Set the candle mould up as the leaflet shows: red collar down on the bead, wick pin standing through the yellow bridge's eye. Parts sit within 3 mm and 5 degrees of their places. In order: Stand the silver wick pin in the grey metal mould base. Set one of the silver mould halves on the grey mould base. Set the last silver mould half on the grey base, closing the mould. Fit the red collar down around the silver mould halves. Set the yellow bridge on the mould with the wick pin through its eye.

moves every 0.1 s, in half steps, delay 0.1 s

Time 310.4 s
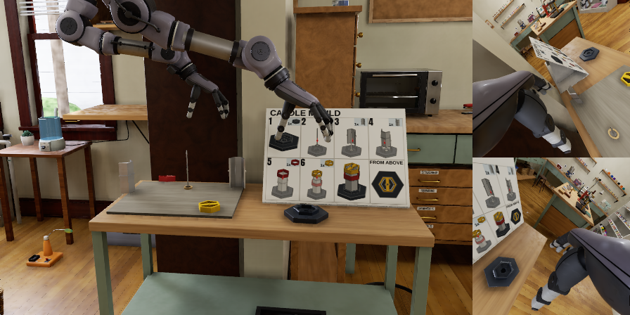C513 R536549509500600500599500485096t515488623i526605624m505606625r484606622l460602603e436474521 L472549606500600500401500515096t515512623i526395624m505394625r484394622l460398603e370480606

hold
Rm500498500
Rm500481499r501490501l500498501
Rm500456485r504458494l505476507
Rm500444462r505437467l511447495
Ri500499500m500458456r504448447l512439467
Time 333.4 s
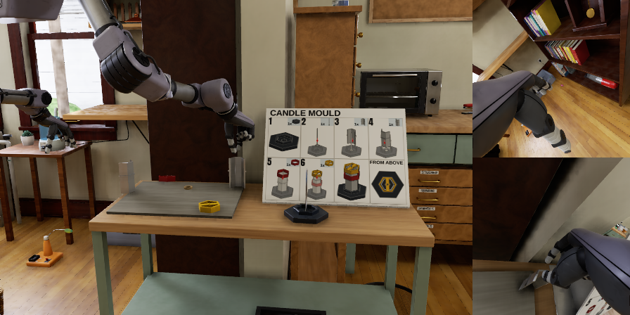C513 R496575593502600506563495578006t515531625i522561626m505544574r489540566l473538559e432507509 L328585657500600500452500412096t515512623i526395624m505394625r484394622l460398603e293516562

R500524500500502500500
R499528502
R499528502
R500528500500502500500
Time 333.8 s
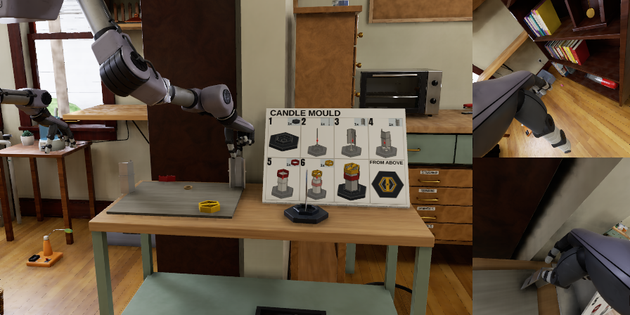C513 R496579594501600506563495577006t515531625i522561626m505544574r489540566l473538559e430509512 L328585657500600500452500412096t515512623i526395624m505394625r484394622l460398603e293516562

R500522500
R500512500
hold
hold
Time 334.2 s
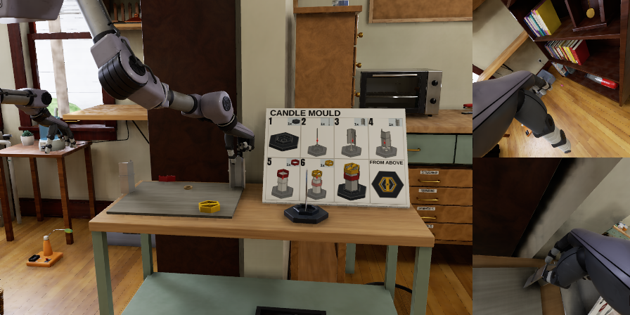C513 R496583594501600506564495577006t515531625i522561626m505544574r489540566l473538559e428512514 L328585657500600500452500412096t515512623i526395624m505394625r484394622l460398603e293516562

Rt500502500i500498500
Rt500505500i500494500
Rt500505500
Rt500505500i500494500
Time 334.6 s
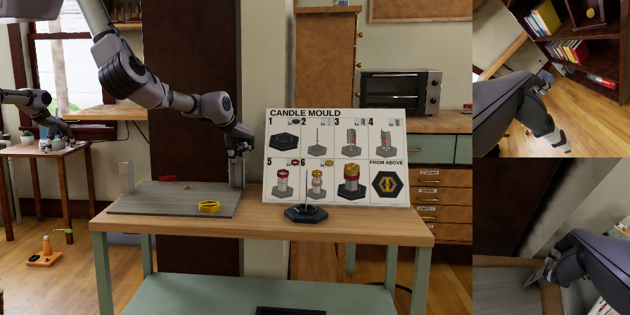C513 R496583594501600506564495577002t515534625i521558626m505544574r489540566l473538559e428512514 L328585657500600500452500412096t515512623i526395624m505394625r484394622l460398603e293516562

Rt500505500i500494500
Rt500505500i500494500
Rt500505500
Rt500503499i499495498
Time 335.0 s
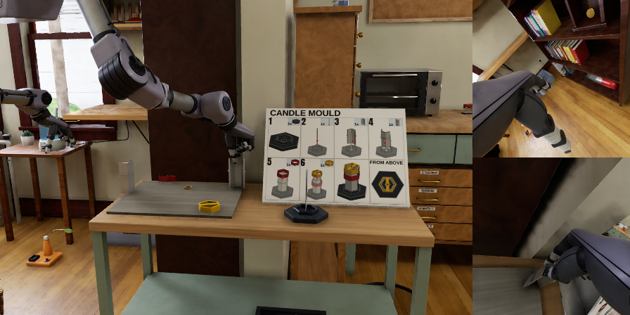C513 R496583594501600506564495577000t515538625i521553626m505544574r489540566l473538559e428512514 L328585657500600500452500412096t515512623i526395624m505394625r484394622l460398603e293516562

R500500500t501508497i499492497m500500498r500500499l500500499
R500492500t502511496i499490496m500500497r500500497l500500497
R500484500t502513496i499492497m500500497
R500480500t503512496m500500497r500500497
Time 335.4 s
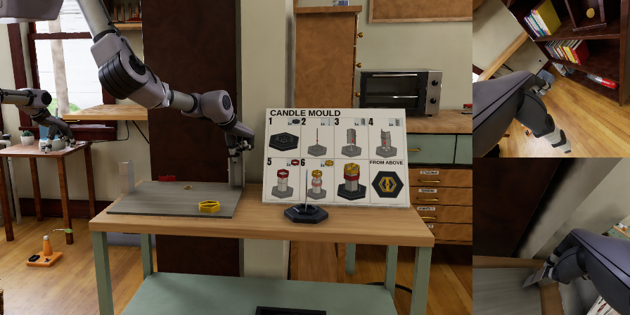C513 R496582594501600506564495577000t514537625i521549625m505544572r489540564l473538558e429511514 L328585657500600500452500412096t515512623i526395624m505394625r484394622l460398603e293516562

R500480500i500494498m500500497r500500497l500500498
R500480500
R500482500m500500497r500500497l500500498
R500490500
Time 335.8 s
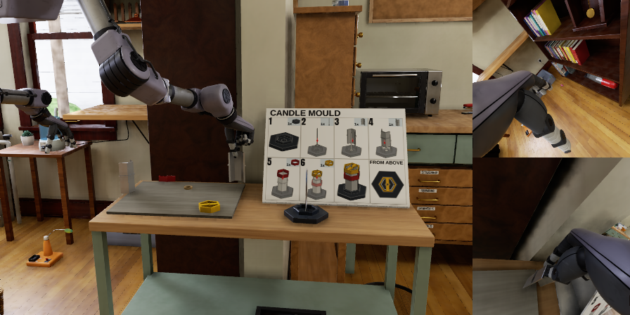C513 R496578594502600506564494577000t514538625i521551626m505544569r489540561l473538555e430509511 L328585657500600500452500412096t515512623i526395624m505394625r484394622l460398603e293516562

Ri499492497m500500497r500501497l500501498
hold
Rm500500497r500501498l500501498
hold
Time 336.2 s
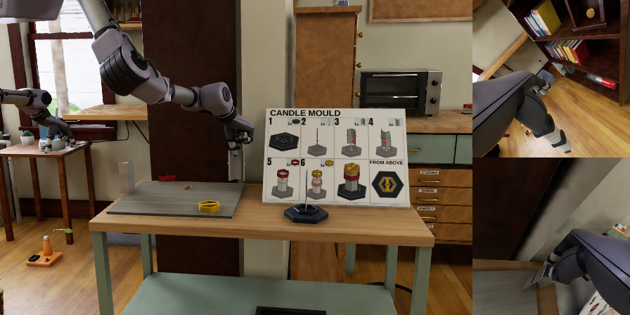C513 R496577594501600506564495577000t514539624i521551626m505544565r488541558l473539553e430509511 L328585657500600500452500412096t515512623i526395624m505394625r484394622l460398603e293516562

Rm500501498r500501499l500501498
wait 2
R498480496499504502500
R496456492499510502500
R499434483496518502500
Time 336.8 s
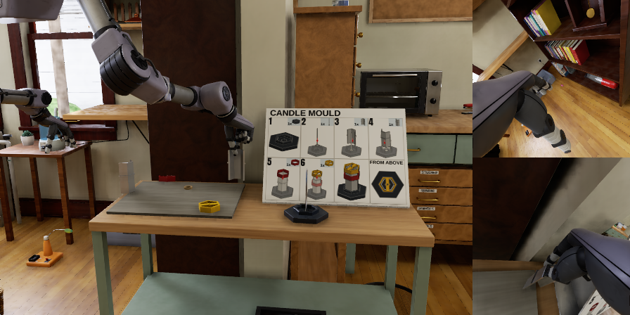C513 R496575593501600506565495576000t514539624i521551626m505545563r488542556l472540551e431508510 L328585657500600500452500412096t515512623i526395624m505394625r484394622l460398603e293516562

R504420472495524504500
R526418453495532504500
R548426434495540504500
R570452422495542504500
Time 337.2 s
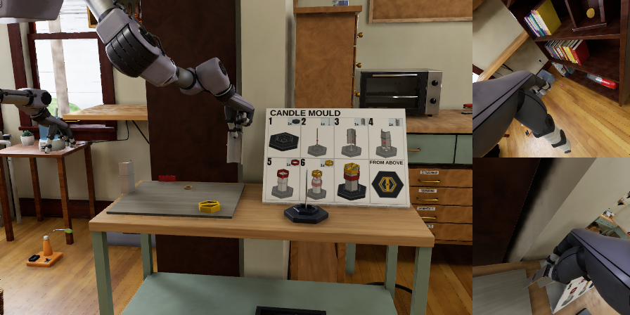C513 R498559587500600503578499563000t514539624i521551626m505545563r488542556l472540551e441494499 L328585657500600500452500413096t515512623i526395624m505394625r484394622l460398603e293516562

R582482420496540502500
R586504420499540502500
R587518418500536500500
R590528418499534497500
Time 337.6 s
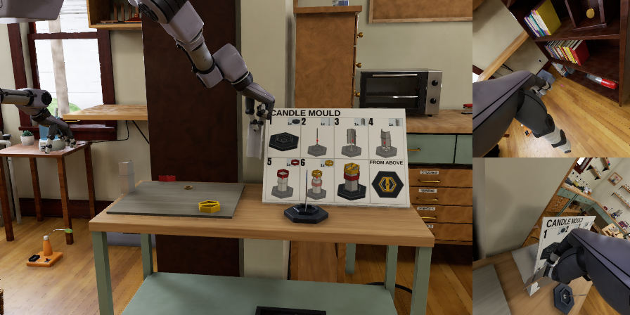C513 R515554569498600500593501536000t514539624i521551626m505545563r488542556l472540551e457468495 L328585657500600500452500412096t515512623i526395624m505394625r484394622l460398603e293516562

R589536420499534494500
R585542422499534494500t504511496r500501499l500501500
R582546422501532496500
R577546426502532494500
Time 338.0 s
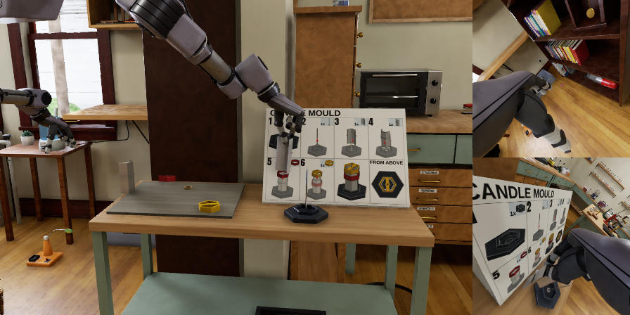C513 R535561551500600501599499511000t514539624i521551626m505545563r488543556l472540551e454479498 L328585657500600500452500412096t515512623i526395624m505394625r484394622l460398603e293516562

R571546429501532491500
R553544441500528493500
R531542453500522493500
R503536471499512494500
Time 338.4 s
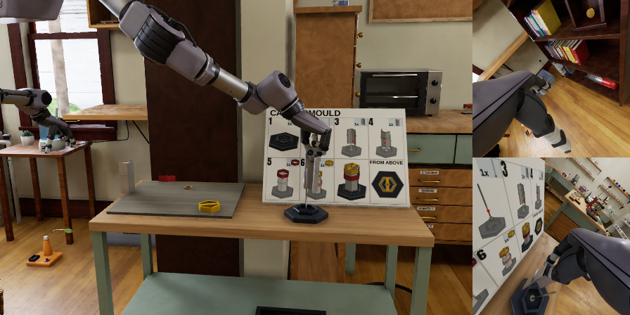C513 R551570536504600502599496488000t515539624i521552626m505545563r488543556l472540551e452492511 L328585657500600500452500412096t515512623i526395624m505394625r484394622l460398603e293516562

R484530485
R484518495
hold
hold
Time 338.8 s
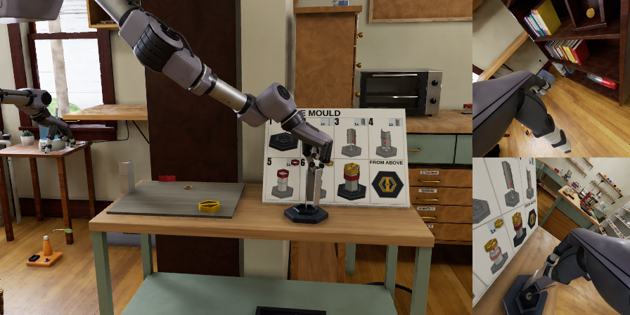C513 R550576531507600501598494482000t515539624i521552626m505545563r488543556l472540551e450496514 L328585657500600500452500412096t515512623i526395624m505394625r484394622l460398603e293516562

R499502502
hold
hold
hold
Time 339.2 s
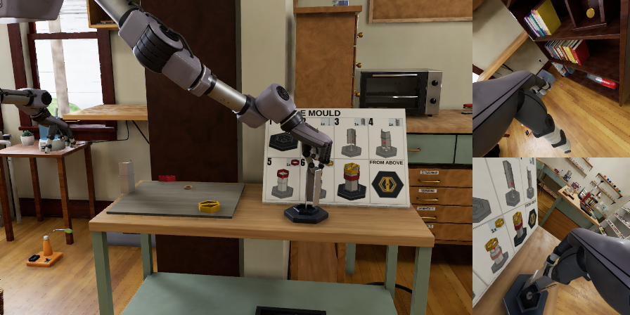C513 R550577531507600501598493482000t515539624i521552626m505545563r488543556l472540551e450496514 L328585657500600500452500412096t515512623i526395624m505394625r484394622l460398603e293516562

R494500498499500497500
R488502497499498497500
R483506496499496497500
R485504497501496496500
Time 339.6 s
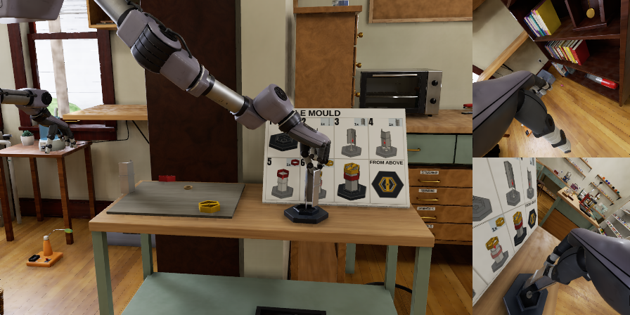C513 R548577531508600501598492483000t515539624i521552626m505545563r488543556l472540551e449496512 L328585657500600500452500412096t515512623i526395624m505394625r484394622l460398603e293516562

R489508498
R497512498
R502512501
R502512501
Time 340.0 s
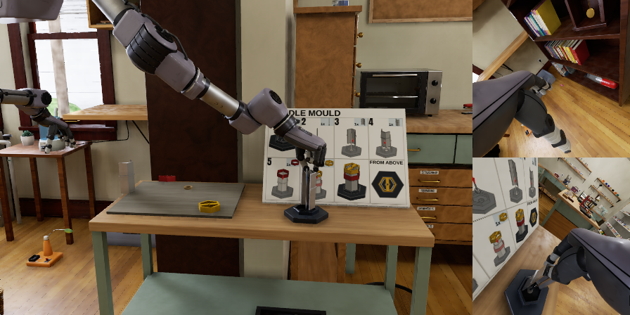C513 R546579530510599501598490484000t515539624i521552626m505545563r488543556l472540551e447497511 L328585657500600500452500412096t515512623i526395624m505394625r484394622l460398603e293516562

R502512501
R499514502t503509497i499489495
hold
R494510501
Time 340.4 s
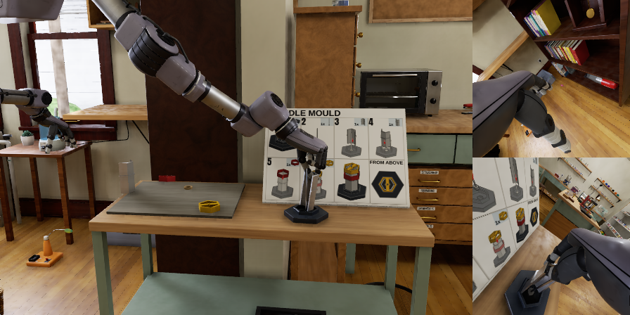C513 R547580531510599501598490485000t515541623i521553626m505545563r488543556l472540551e447499514 L328585657500600500452500412096t515512623i526395624m505394625r484394622l460398603e293516562

hold
Rt502506498
hold
hold
R496498499500500500500
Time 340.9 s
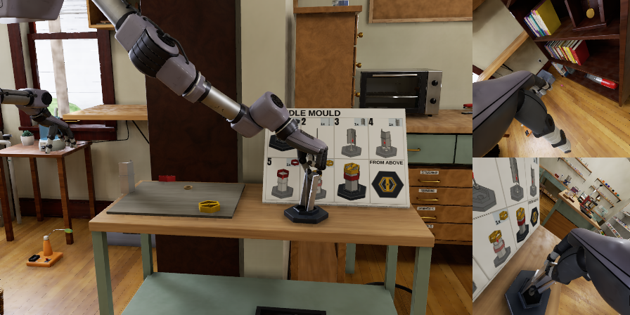C513 R547581531510599501598490485000t515541623i521554626m505545563r488543556l472540551e447499514 L328585656500600500452500412096t515512623i526395624m505394625r484394622l460398603e293516562

R494490498498500499500
R497490498499498494500
R500492500501498491500
R500494500499498490500
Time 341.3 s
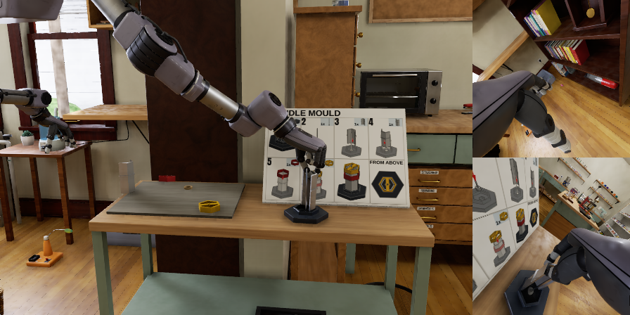C513 R547579530512599500598488485000t515540624i521553626m505545563r488543556l472540551e447498511 L328585657500600500452500412096t515512623i526395624m505394625r484394622l460398603e293516562

R498496499499496490500
R498498499501496491500
R498498499500498493500
R497498501
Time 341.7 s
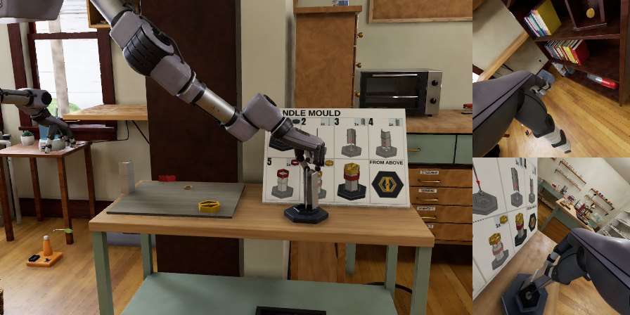C513 R547578530519598501597481487000t515540624i521552626m505545563r488543556l472540551e445498509 L328585657500600500452500412096t515512623i526395624m505394625r484394622l460398603e293516562

R499500502501498498500
R500500500
hold
hold
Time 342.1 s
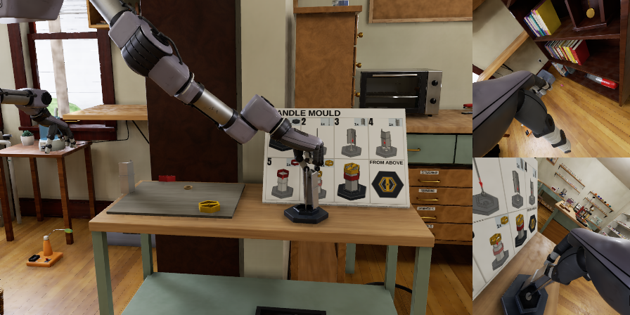C513 R547578531521598501597479488000t515540624i521552626m505545563r488543556l472540551e445498509 L328585657500600500452500412096t515512623i526395624m505394625r484394622l460398603e293516562

hold
R503498499498502503500t503509498
R502498501497502505500
R501498503496502507500
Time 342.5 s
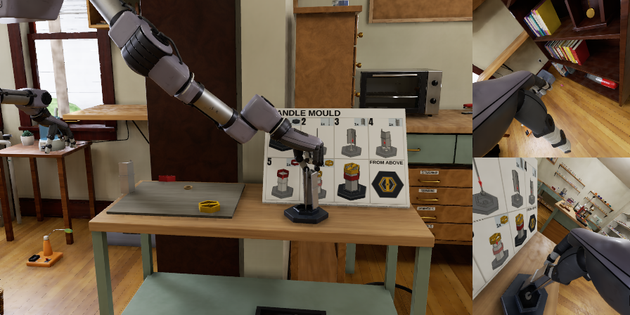C513 R547578530520598501597480488000t515540624i521552626m505545563r488543556l472540551e445498509 L328585657500600500452500412096t515512623i526395624m505394625r484394622l460398603e293516562

R500500500495502508500
R502498501497502508500
R502498501498502506500
R500498500498500503500
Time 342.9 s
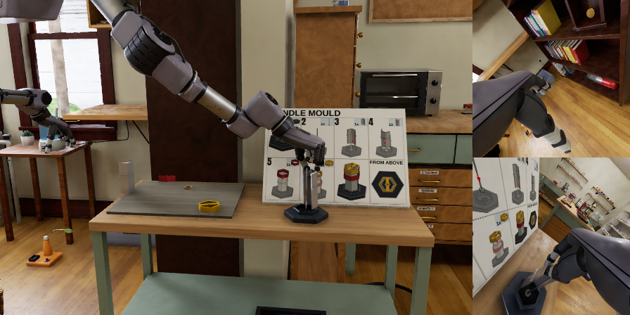C513 R547578531515599498598485487000t515540624i521552626m505545563r488543556l472540551e446498510 L328585657500600500452500412096t515512623i526395624m505394625r484394622l460398603e293516562

hold
R500500500
hold
hold
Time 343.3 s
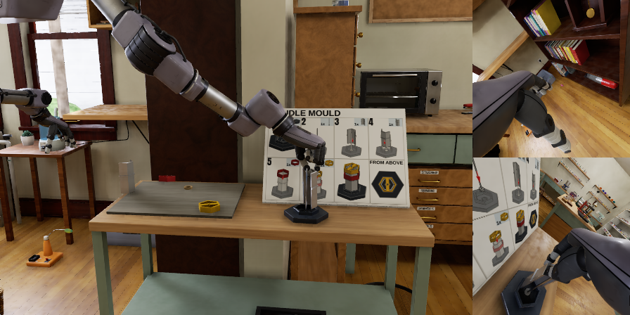C513 R546578530514599497598486487000t515540624i521552626m505545563r488543556l472540551e447497510 L328585657500600500452500412096t515512623i526395624m505394625r484394622l460398603e293516562

R498500499
R497502498
R497502498
R497502498
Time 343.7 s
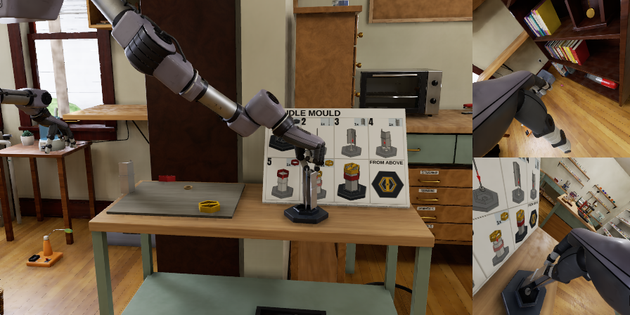C513 R546578530514599497598486487000t515540624i521552626m505545563r488543556l472540551e446497510 L328585657500600500452500412096t515512623i526395624m505394625r484394622l460398603e293516562

R497500498
hold
hold
hold
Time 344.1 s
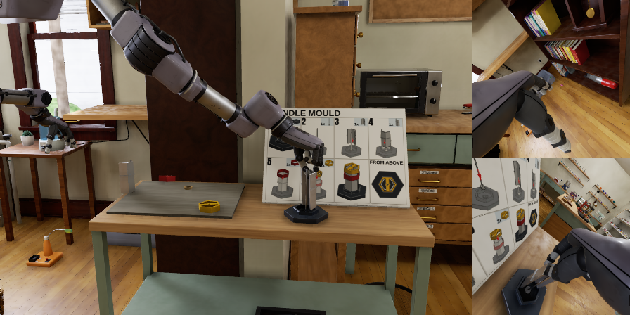C513 R545579530514599497598486487000t515540624i521552626m505545563r488543556l472540551e446497509 L328585657500600500452500412096t515512623i526395624m505394625r484394622l460398603e293516562

hold
R500504500
R502508501
R501508503499500502500
R502506501
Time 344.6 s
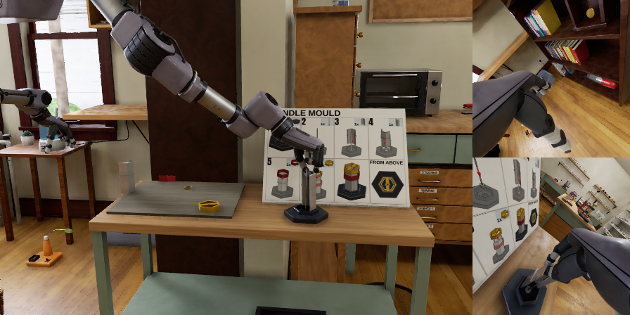C513 R546579530514599497598486487000t515540624i521552626m505545563r488543556l472540551e446498510 L328585657500600500452500412096t515512623i526395624m505394625r484394622l460398603e293516562

R503506499499500502500
R503504502498498503500
R505502503
R504502501498500503500
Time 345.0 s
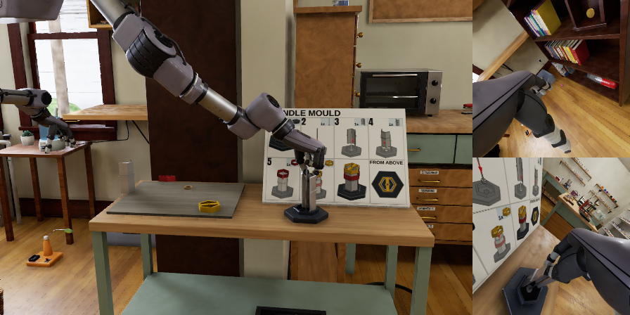C513 R546581530512599496599488488000t515540624i521552626m505545563r488543556l472540551e446499513 L328585657500600500452500412096t515512623i526395624m505394625r484394622l460398603e293516562

R503504502499498504500
R503504502
R502502501499500502500
hold
